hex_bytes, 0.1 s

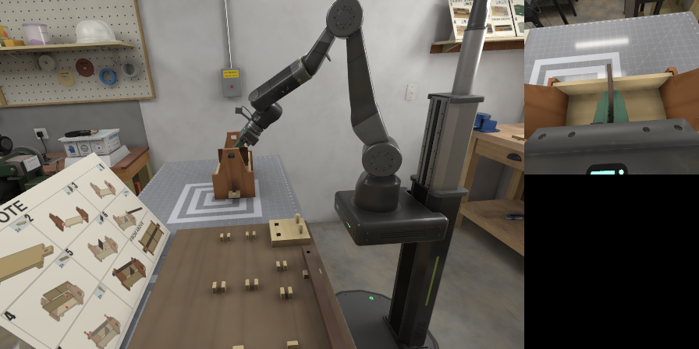R -136 318 1020, -70 71 -4, -6 0 100, 5. Base. Camera 453, -2 38 93, 100 5 0

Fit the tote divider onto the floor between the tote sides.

7A97FB856800800800FFF800800800
